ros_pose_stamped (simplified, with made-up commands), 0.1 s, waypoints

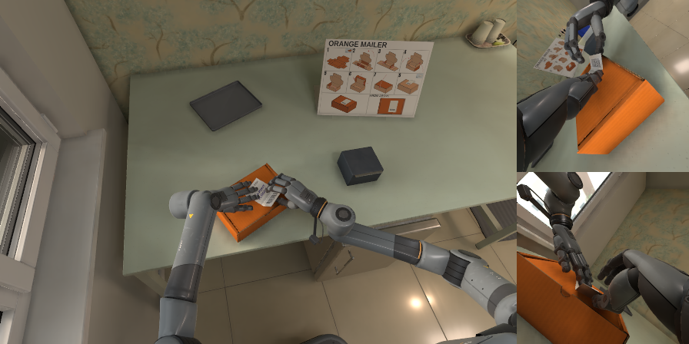R 636 59 1107, 61 45 -65, 55 35 76, 31, tips 17 23 123, 26 71 125, 6 71 125, -15 71 121. L 660 205 1053, 20 -6 -98, -18 98 -9, 28, tips 58 -103 74, 33 -143 96, 6 -153 101, -22 -144 97. Base. Camera 224 277 1938, 51 -20 -84, -34 -94 2
right_pose: {position: {x: 0.6362, y: 0.0593, z: 1.1072}, orientation: {x: 0.428, y: 0.802, z: 0.377, w: 0.178}}
right_gripper: {position: 0.0312}
right_thumb: {thumb_x: 0.0169, thumb_y: 0.0229, thumb_z: 0.1235}
right_index: {index_x: 0.0257, index_y: 0.0707, index_z: 0.1249}
right_middle: {middle_x: 0.0056, middle_y: 0.0706, middle_z: 0.1248}
right_ring: {ring_x: -0.0148, ring_y: 0.0712, ring_z: 0.1211}
left_pose: {position: {x: 0.6600, y: 0.2054, z: 1.0532}, orientation: {x: -0.093, y: 0.990, z: -0.038, w: 0.098}}
left_gripper: {position: 0.0280}
left_thumb: {thumb_x: 0.0582, thumb_y: -0.1033, thumb_z: 0.0739}
left_index: {index_x: 0.0333, index_y: -0.1428, index_z: 0.0963}
left_middle: {middle_x: 0.0056, middle_y: -0.1528, middle_z: 0.1014}
left_ring: {ring_x: -0.0219, ring_y: -0.1444, ring_z: 0.0968}
base: {forward: 0.0000, left: 0.0000, turn_left: 0.000}

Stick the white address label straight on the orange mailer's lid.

right_pose: {position: {x: 0.6359, y: 0.0591, z: 1.1074}, orientation: {x: 0.431, y: 0.800, z: 0.376, w: 0.180}}
right_gripper: {position: 0.0305}
right_thumb: {thumb_x: 0.0171, thumb_y: 0.0230, thumb_z: 0.1236}
right_index: {index_x: 0.0255, index_y: 0.0701, index_z: 0.1243}
right_middle: {middle_x: 0.0056, middle_y: 0.0711, middle_z: 0.1243}
right_ring: {ring_x: -0.0151, ring_y: 0.0711, ring_z: 0.1212}
left_pose: {position: {x: 0.6594, y: 0.2062, z: 1.0516}, orientation: {x: -0.090, y: 0.991, z: -0.032, w: 0.097}}
left_gripper: {position: 0.0271}
left_thumb: {thumb_x: 0.0578, thumb_y: -0.1031, thumb_z: 0.0739}
left_index: {index_x: 0.0333, index_y: -0.1419, index_z: 0.0975}
left_middle: {middle_x: 0.0056, middle_y: -0.1523, middle_z: 0.1023}
base: {forward: 0.0000, left: 0.0000, turn_left: -0.001}
